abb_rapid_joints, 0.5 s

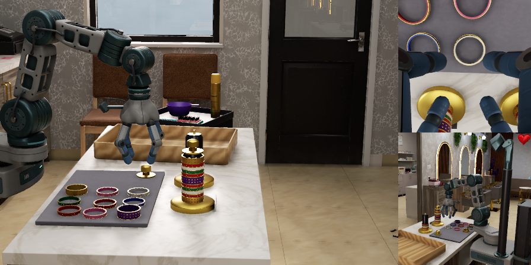R joints 25 -15 9 104 -1 67 -63, 558 -131 1017, 0 0 -100, 60 80 1, 65, tips 0 -42 157, 42 0 158, 0 42 158, -42 0 157. Torso joints 593. Base. Camera 983 -1840 1494, -15 96 -23, 99 15 0
MoveAbsJ [25.4,-15.4,8.8,104.4,-0.6,66.6,-62.7], vmax, fine, tool0;
g_MoveTo 64.7;
Set_thumb [0.0,-41.6,157.1];
Set_index [42.1,0.0,157.6];
Set_middle [0.0,42.0,157.7];
Set_ring [-41.5,0.0,157.1];
Set_torso [592.6];
Set_base [0.0,0.0,0.0];

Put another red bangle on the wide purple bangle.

MoveAbsJ [35.2,-14.0,7.4,118.1,-0.1,54.3,-72.3], vmax, fine, tool0;
g_MoveTo 64.3;
Set_thumb [0.0,-42.0,157.2];
Set_index [41.7,0.0,158.0];
Set_middle [0.0,41.9,158.0];
Set_ring [-41.9,0.0,157.2];
